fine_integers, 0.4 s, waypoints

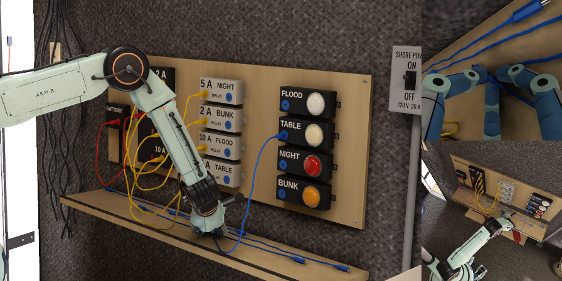R 633 57 20, 51 60 -62, -40 -47 -79, 14, tips 0 -15 147, 13 7 147, -13 8 147. Base. Camera -320 -1475 583, 52 84 -18, 85 -52 2
63344,5652,2013,-21257,7785,-3743,1365,0,-1463,14663,1295,665,14676,-1306,795,14666,0,0,0

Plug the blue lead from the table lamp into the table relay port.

63350,5658,1413,-21253,7790,-3738,341,0,-963,14663,796,469,14673,-906,495,14666,7,3,1
